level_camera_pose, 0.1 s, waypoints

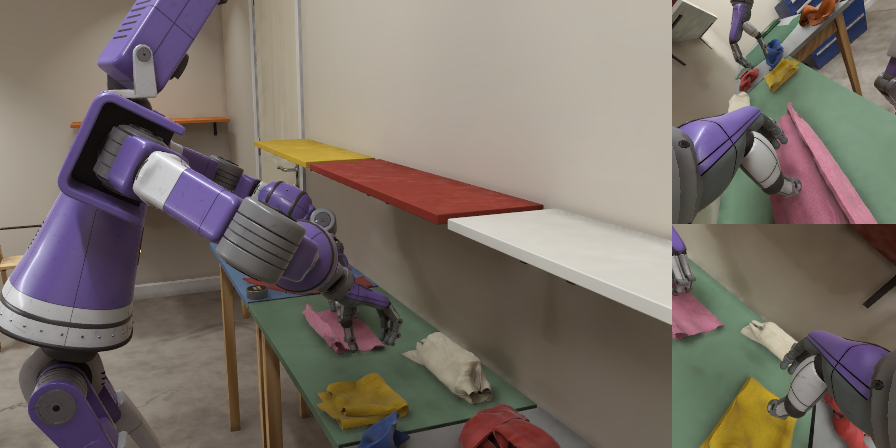R 55 492 1177, 9 99 4, 89 -10 45, 51, tips 16 14 124, 21 79 125, 4 80 125, -12 80 122. L -5 553 1504, 7 100 3, -32 0 95, 57, tips 15 -11 124, 21 -82 126, 4 -82 126, -13 -83 121. Base. Camera 605, 0 22 98, 100 2 0
R514623544509599504589490545051t500500500i500500500m500500500r500500500 L499638626507600503468500595057t500500500i500500500m500500500r500500500 B500500500

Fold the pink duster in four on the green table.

R513623544510599504588489545050i500499500 L499638626508600503467500595057r500501500
